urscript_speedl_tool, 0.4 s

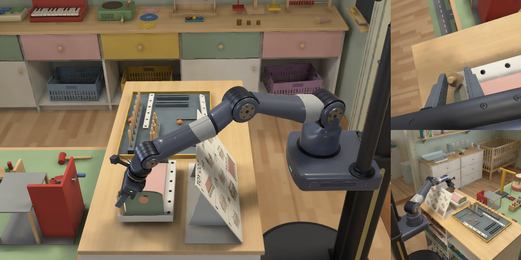R -280 1088 1127, -50 87 1, 1 0 100, 31. Base. Camera 1196, -1 58 81, 100 2 0

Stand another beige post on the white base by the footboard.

speedl(in_tool([0.010, -0.001, -0.019, 0.00, 0.00, 0.00]), a=5)
rq_move(163)
set_base([0.000, 0.000, 0.000])
